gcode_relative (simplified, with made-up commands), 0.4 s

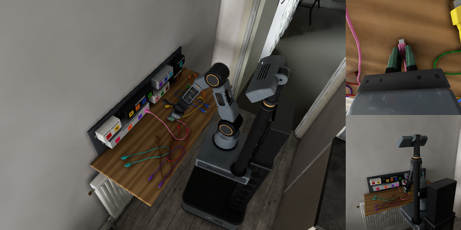R 439 -40 919, 43 8 -90, 19 -98 0, 15. Base. Camera 35 859 2099, 26 -59 -76, -92 -40 0

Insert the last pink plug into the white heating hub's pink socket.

G91 G1 X13.1 Y1.4 Z25.0 A0.0 B0.0 C0.0 S0.0
